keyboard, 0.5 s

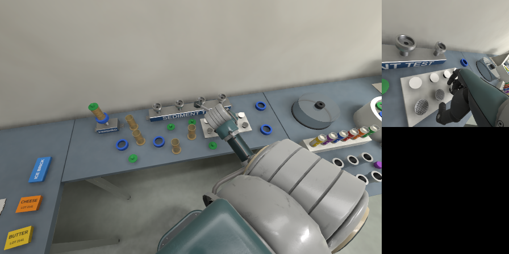R 145 660 426, -1 100 0, 63 0 78, 31, tips 16 15 107, 16 79 108, 6 44 74, -10 40 66, -21 39 60. Base. Head -38 58. Camera 710, 0 84 53, 100 0 0

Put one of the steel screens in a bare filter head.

> d2 f11 w3
